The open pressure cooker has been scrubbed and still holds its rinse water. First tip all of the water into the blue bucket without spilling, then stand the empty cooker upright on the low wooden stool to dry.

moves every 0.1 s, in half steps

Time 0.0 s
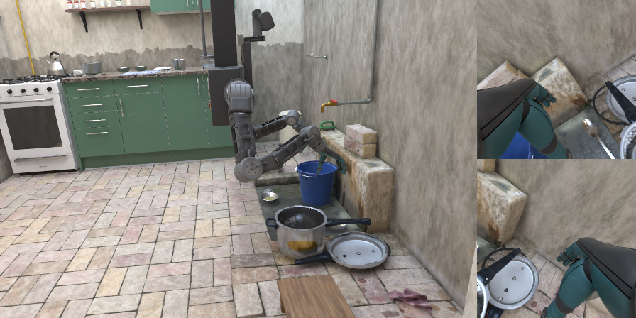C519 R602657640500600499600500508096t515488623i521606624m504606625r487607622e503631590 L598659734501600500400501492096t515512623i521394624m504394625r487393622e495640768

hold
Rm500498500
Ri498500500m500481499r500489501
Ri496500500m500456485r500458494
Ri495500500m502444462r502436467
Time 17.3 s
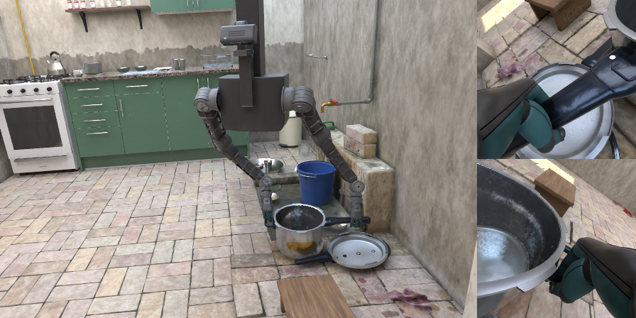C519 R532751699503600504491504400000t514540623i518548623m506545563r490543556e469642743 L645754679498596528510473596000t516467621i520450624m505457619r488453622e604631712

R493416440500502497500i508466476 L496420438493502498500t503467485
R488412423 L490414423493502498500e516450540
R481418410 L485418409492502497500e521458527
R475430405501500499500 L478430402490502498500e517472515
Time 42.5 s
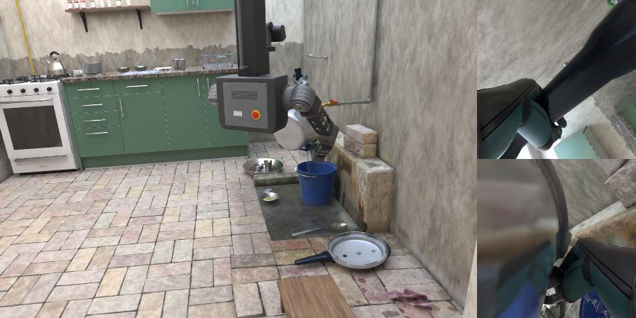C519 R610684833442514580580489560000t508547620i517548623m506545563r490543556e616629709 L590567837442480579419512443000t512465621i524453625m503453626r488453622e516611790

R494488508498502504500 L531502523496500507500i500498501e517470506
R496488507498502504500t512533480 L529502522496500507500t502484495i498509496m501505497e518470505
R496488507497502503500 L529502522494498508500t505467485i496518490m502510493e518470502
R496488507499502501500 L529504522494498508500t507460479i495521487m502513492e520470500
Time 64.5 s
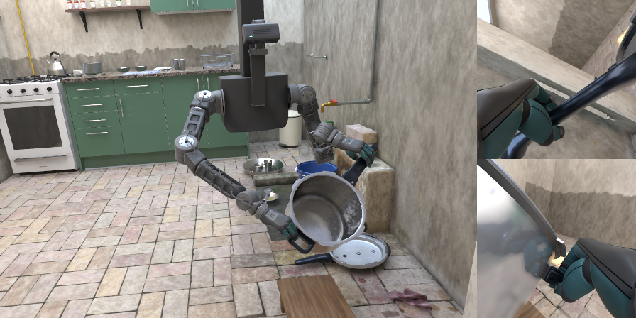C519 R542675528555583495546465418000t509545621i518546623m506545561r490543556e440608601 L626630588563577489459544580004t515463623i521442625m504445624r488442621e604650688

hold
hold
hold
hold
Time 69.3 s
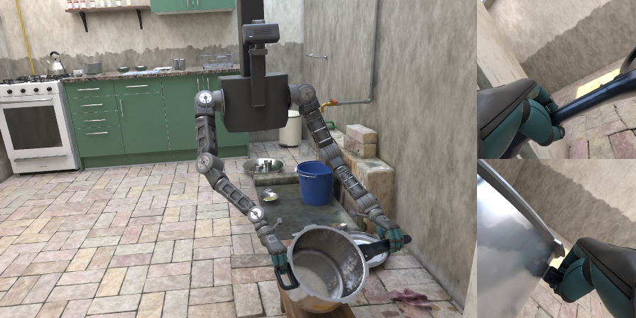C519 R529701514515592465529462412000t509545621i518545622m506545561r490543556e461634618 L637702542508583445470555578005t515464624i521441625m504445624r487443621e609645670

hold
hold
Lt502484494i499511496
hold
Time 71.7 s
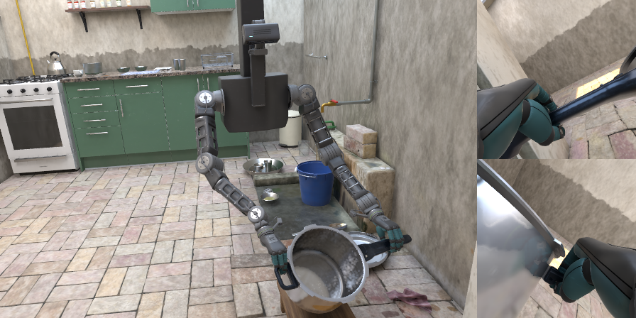C519 R528701514515592465529462412000t509545621i518545622m506545561r490543556e461634618 L637702542508583445470555578006t515464624i521441625m504445624r488444621e609645670

hold
hold
hold
hold
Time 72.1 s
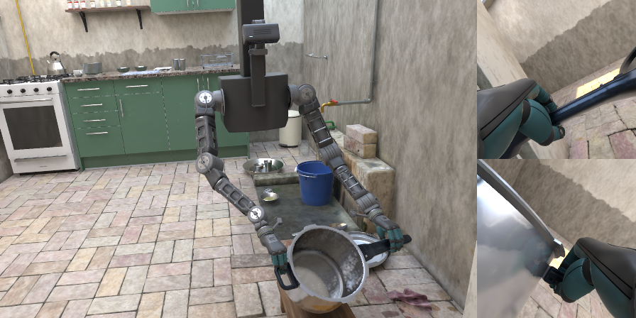C519 R529701514515592465529462412000t509545621i518545622m506545561r490543556e461634618 L637702542508583445470555578006t515464624i521441625m504445623r488444621e609645670

hold
hold
hold
hold
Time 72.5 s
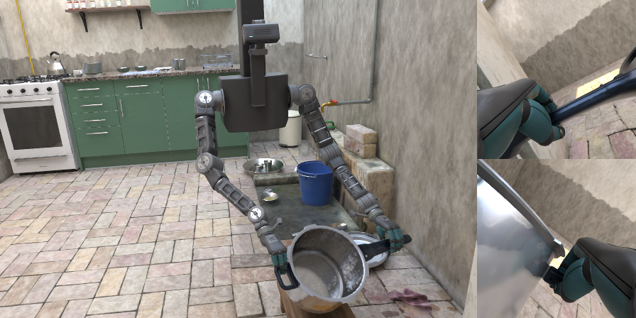C519 R529701514515592465529462412000t509545621i518545622m506545561r490543556e461634618 L637702542508583445470555578006t515464624i521441625m504445623r488444621e609645670

Ri507472481
hold
hold
hold
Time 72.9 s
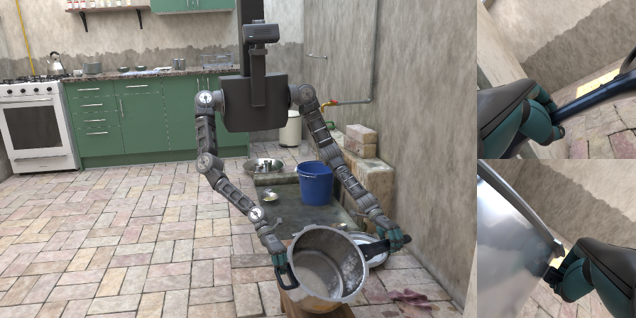C519 R529701514515592465529462412000t509545621i518545622m506545561r490543556e461634618 L637702542508583445470555578006t515464624i521441625m504445623r488444621e609645670

hold
hold
hold
hold
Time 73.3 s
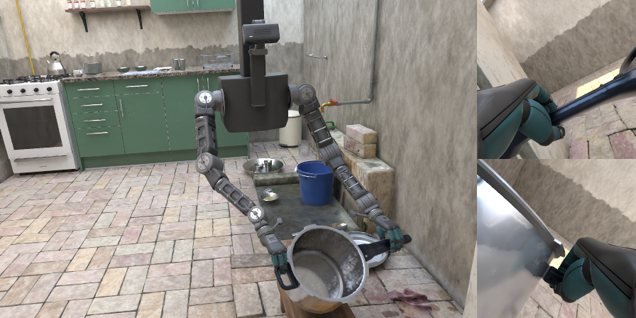C519 R529701514515592465530462412000t509545621i518545622m506545561r490543556e461634618 L637702542508583445470555578006t515464624i521441625m504445623r488444621e609645670

hold
hold
hold
hold
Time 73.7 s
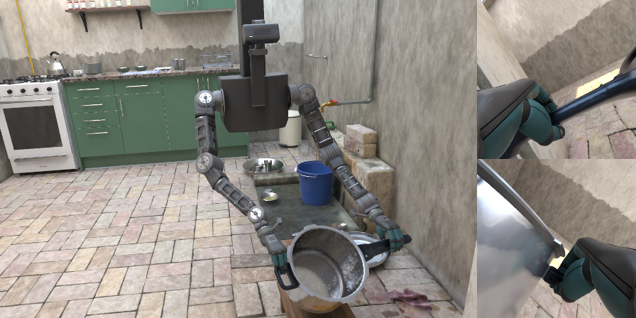C519 R529701514515592465530462412000t509545621i518545622m506545561r490543556e461634618 L637702542508583445470555578006t515464624i521441625m504445623r488444621e609645670

hold
hold
hold
hold
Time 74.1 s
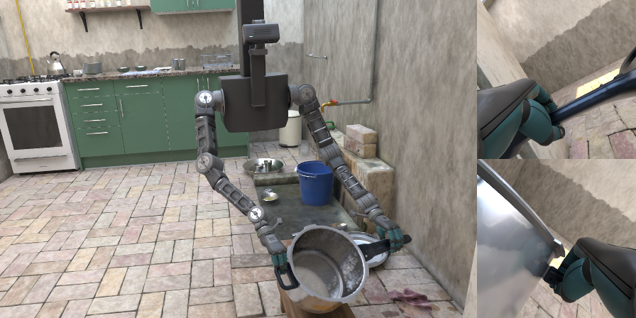C519 R529701514515592465529462412000t509545621i518545622m506545561r490543556e461634618 L637702542508583445470555578006t515464624i521441625m504445623r488444621e609645670

hold
hold
hold
hold
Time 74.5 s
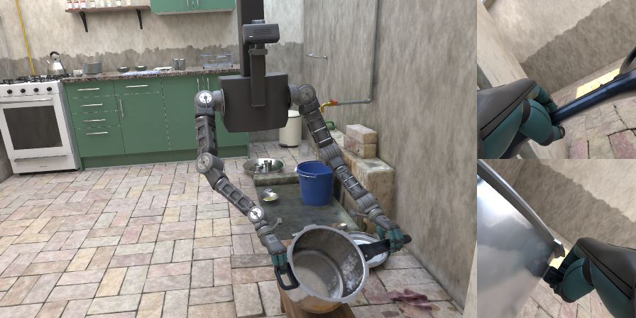C519 R529701514515592465530462412000t509545621i518545622m506545561r490543556e461634618 L637702542508583445470555578006t515464624i521441625m504445623r488444621e609645670

hold
hold
hold
Rt515539473 Lt502487496i500510497m500500501r500502499
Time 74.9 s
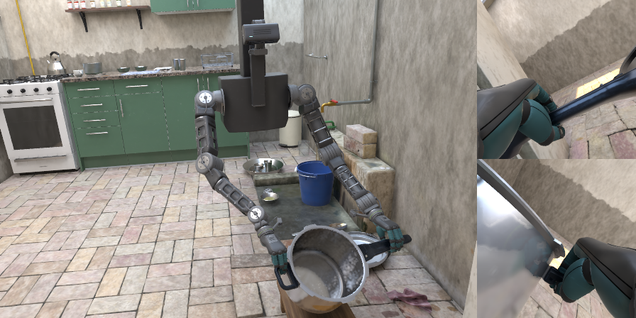C519 R529701514515592465530462412000t509545621i518545622m506545561r490543556e461634618 L637702542508583445470555578006t515464624i521441625m504445624r488444621e609645670

hold
hold
Lt502488496i499508497m500501499r500501500
Lt502490497
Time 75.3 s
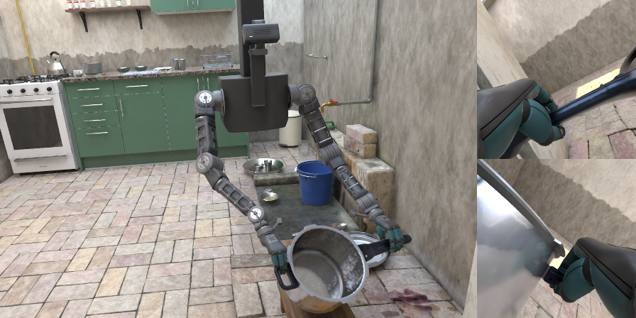C519 R528701514515592465530462412000t509545621i518545622m506545561r490543556e461634618 L637702542508583445470555578006t515464624i521441625m504445624r488444621e609645670

Lt501492498i500507498
Lt501490497
Lt502487496i500509497
Li499508497
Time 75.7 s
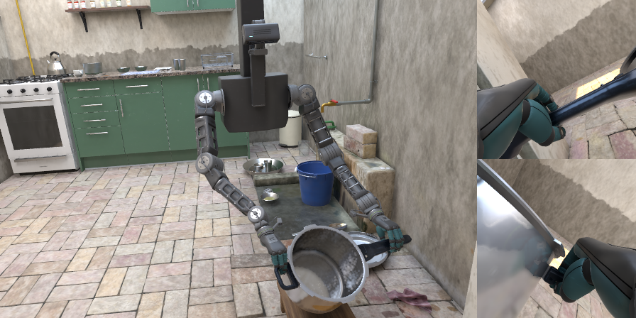C519 R528701514515592465530462412000t509545621i518545622m506545561r490543556e461634618 L637702542508583445470555578006t515465624i522441625m504445624r488445621e609645670

Lt501488496
hold
hold
Lt502486496i500509497r500502499
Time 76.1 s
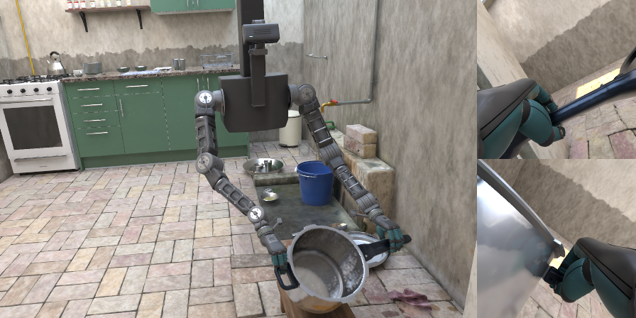C519 R528701514515592465530462412000t509545621i518545622m506545561r490543556e461634618 L637702542508583445470555578006t515464624i521442625m504445624r488445621e609645670

Lt502484495i499510496
hold
hold
hold
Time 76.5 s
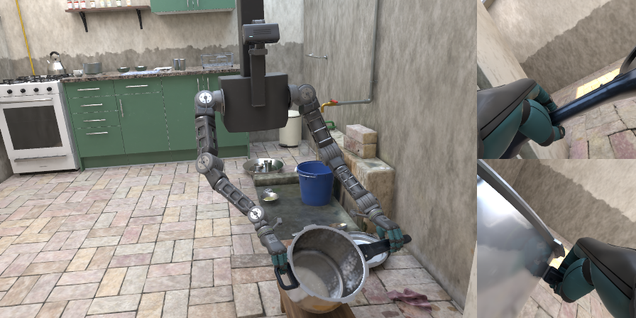C519 R528701514515592465530462412000t509545621i518545622m506545561r490543556e461634618 L637702542508583445470555578005t515464623i521442625m504445624r488445621e609645670

hold
hold
hold
Ri506473482
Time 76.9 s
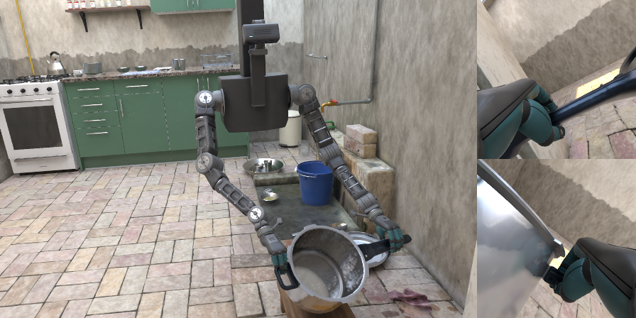C519 R528701514515592465530462412000t509545621i518545622m506545561r490543556e461634618 L637702542508583445470555578005t515464623i521442625m504445624r488445621e609645670

hold
hold
hold
hold
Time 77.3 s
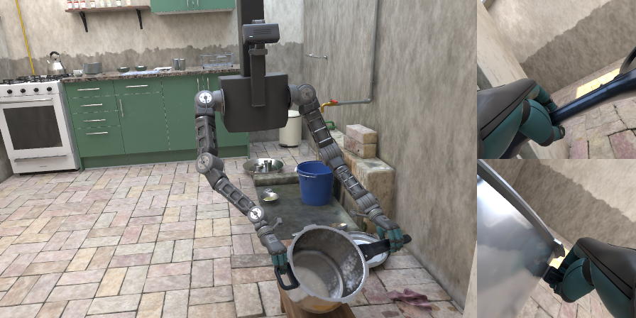C519 R528701514515592465529462412000t509545621i518545622m506545561r490543556e461634618 L637702542508583445470555578005t515464623i521442625m504445624r488445621e609645670

hold
hold
hold
hold
